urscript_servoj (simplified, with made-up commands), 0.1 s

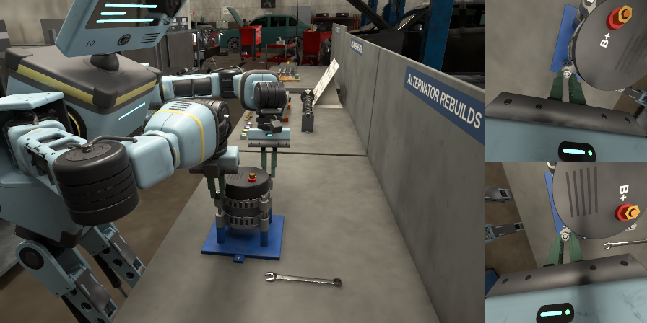R joints 117 46 -88 123 97 -81 -14, 406 -133 1001, 1 21 -98, 100 2 1, 12. L joints 117 15 -88 84 96 -82 -20, 524 -7 1002, 1 -21 -98, -100 -2 0, 12. Torso joints 435. Base. Camera 569 -885 1397, -12 92 -38, 99 12 -2
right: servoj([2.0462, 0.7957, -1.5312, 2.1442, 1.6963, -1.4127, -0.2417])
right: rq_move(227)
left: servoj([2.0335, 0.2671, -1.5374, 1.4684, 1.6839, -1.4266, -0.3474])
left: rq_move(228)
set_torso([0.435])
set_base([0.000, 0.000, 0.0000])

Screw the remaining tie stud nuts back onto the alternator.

right: servoj([2.0673, 0.7993, -1.5561, 2.2053, 1.6179, -1.3929, 0.2314])
right: rq_move(254)
left: servoj([2.0046, 0.2229, -1.5064, 1.3541, 1.7312, -1.5011, -0.8250])
left: rq_move(255)
set_torso([0.436])
set_base([0.000, 0.000, 0.0001])
